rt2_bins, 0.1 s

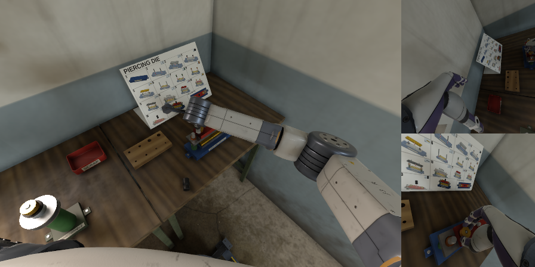R 584 87 989, 2 2 -100, 100 -5 2, 20, tips 15 29 124, 24 63 126, 7 65 125, -10 42 56, -22 42 51. L 358 516 1379, 0 0 -100, -100 0 0, 96, tips 15 12 123, 21 -106 124, 4 -106 125, -13 -107 122, -28 -104 102. Base. Head 9 51. Camera 126 13 1518, 63 10 -77, 16 -99 0

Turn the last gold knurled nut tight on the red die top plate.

0 128 128 129 127 128 144 190 128 126 128 128 130 128 128 130 128 128 128 128 128 128 128 128 128 128 128 128 128 0 128 128 128 128 128 128 128 128 128 128 128 128 128 128 128 128 128 128 128 128
